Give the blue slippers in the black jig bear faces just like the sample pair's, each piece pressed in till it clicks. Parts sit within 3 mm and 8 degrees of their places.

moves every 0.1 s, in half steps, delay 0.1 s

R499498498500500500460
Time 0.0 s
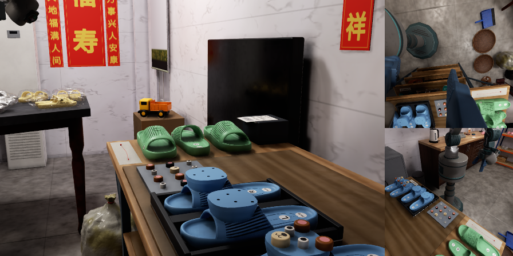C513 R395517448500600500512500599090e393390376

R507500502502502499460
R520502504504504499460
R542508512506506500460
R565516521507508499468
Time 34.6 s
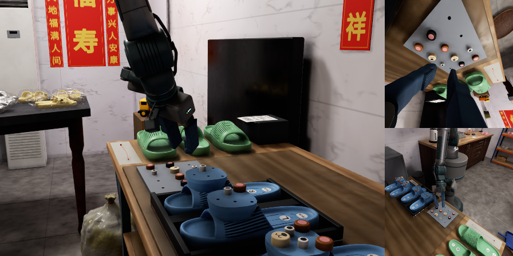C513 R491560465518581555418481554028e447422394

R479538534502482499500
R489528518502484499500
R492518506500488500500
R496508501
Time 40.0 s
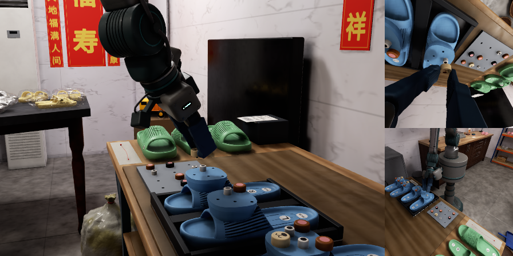C513 R503550423541581543451480585020e447408376

R491520484
R492522488
R496520493
R499514498
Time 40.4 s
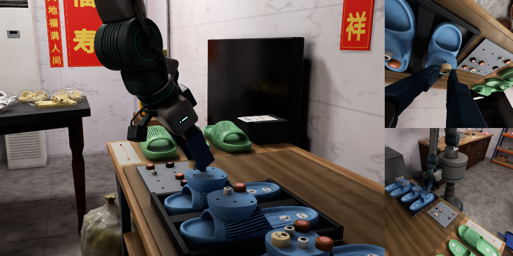C513 R502555421540581543451480585020e451411377

R499510498
R497508497
R497504497
hold
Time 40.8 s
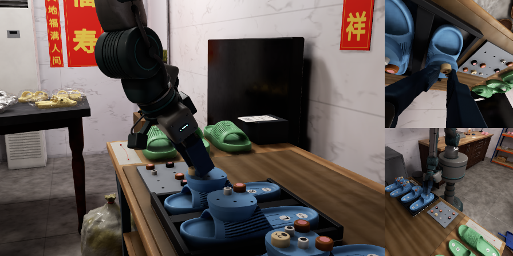C513 R502558421540581542451480585020e452414378

hold
R500514500
R500526500
R500526500
hold
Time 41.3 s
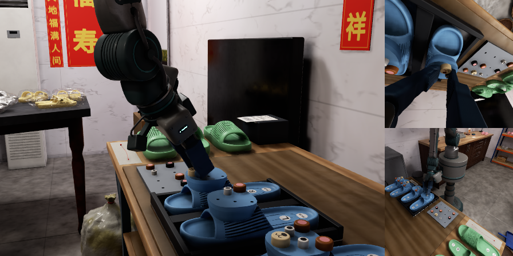C513 R502558421541581543451480585020e453415378

R500524500
hold
R500522500
R500510500
R499496498
R499494498
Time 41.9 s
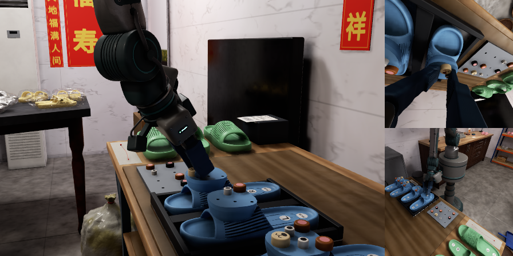C513 R502558421541581542451480585020e453415378

R497494497
hold
R496494498500502500510
R499494498500502500504
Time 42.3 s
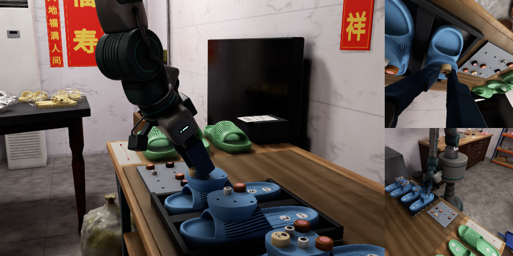C513 R502558421540581542451480585021e453414378

hold
R497498497
hold
hold
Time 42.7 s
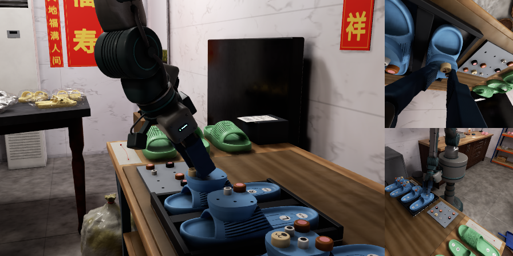C513 R502558421541581542452480585025e452414378

hold
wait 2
R499484498
R497472503500498500500
R490468532500492500500
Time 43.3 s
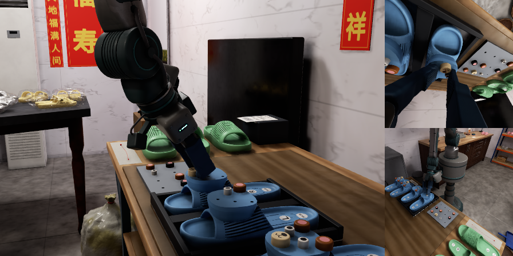C513 R502557421541581542452480585025e452413378

R482474565500486500500
R476486595500482500500
R472498606500482500500
R470512607503482500500
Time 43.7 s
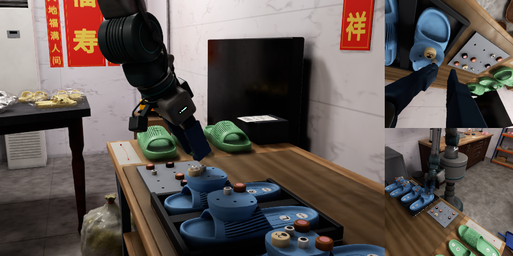C513 R499552433537581545445480581025e447411381

R472522603503482500500
R476536589501480502500
R480546572500482500500
R486550546503484500500
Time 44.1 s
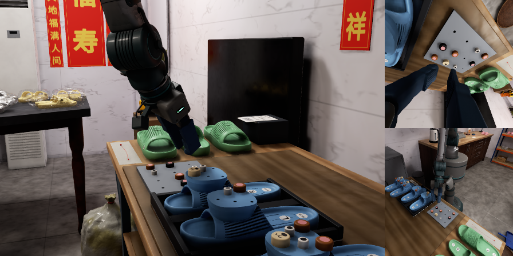C513 R494557454530581550435480573025e445418392

R490546525503484500500
R494534508503488500500
R496522501500492500500
R497510500500494500500
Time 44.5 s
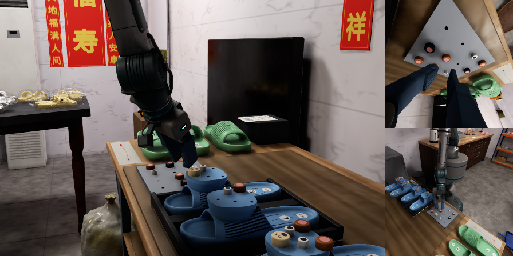C513 R492567461525581553428479566025e449427398

R499506498
hold
hold
hold
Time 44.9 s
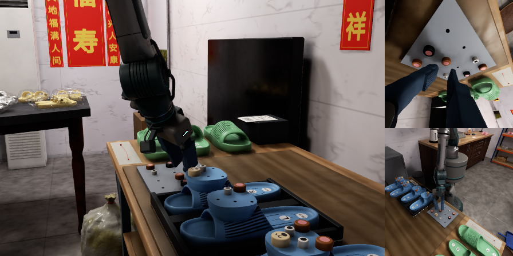C513 R492569461523581554426479564025e450429398

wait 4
R497506503
R498516507
R498522507
R498518501
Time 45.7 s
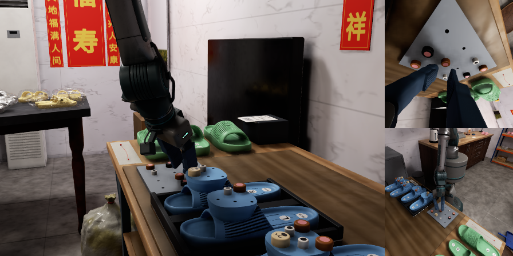C513 R492571462523581554426479564025e451431400

R499512498
R499506498502500499497
R499502498
R499500496
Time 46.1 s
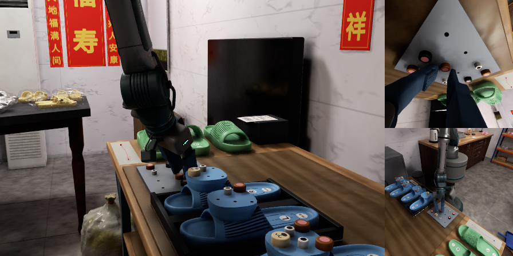C513 R493574463523581554426479564025e452434401

hold
hold
R497496500500500500493
hold
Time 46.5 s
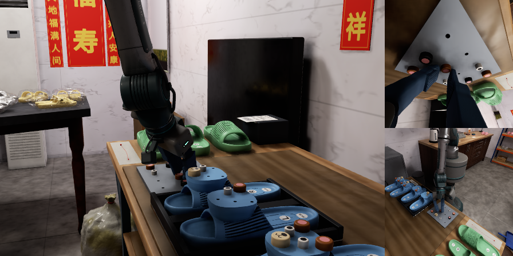C513 R493575462524581554426479564022e452434401

hold
hold
R499496498500500500496
R499494498
